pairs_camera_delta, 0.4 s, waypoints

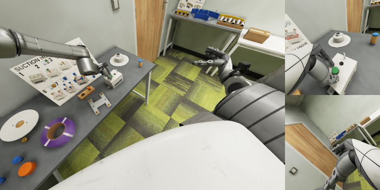R 298 -195 471, -66 -51 54, 73 -60 32, 104, tips 9 -10 133, 25 112 135, 7 113 135, -11 113 131. L -247 -150 720, 32 41 85, 36 78 -52, 20, tips 14 -24 134, 17 -74 136, 7 -48 71, -11 -45 64. Base. Head -25 57. Camera 613, 0 -55 -84

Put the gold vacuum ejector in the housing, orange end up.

R: position x=+0 y=+0 z=+0 rotation rx=+0.1 ry=+0.0 rz=+0.0 | L: position x=-1 y=-7 z=-10 rotation rx=-0.1 ry=-0.3 rz=-0.4 grip=-1 thumb thumb_x=+0 thumb_y=-1 thumb_z=+0 index index_x=+0 index_y=-2 index_z=+0 middle middle_x=+0 middle_y=+0 middle_z=+7 ring ring_x=+0 ring_y=+1 ring_z=+7 | base forward=+0 left=+0 turn_left=+0.0
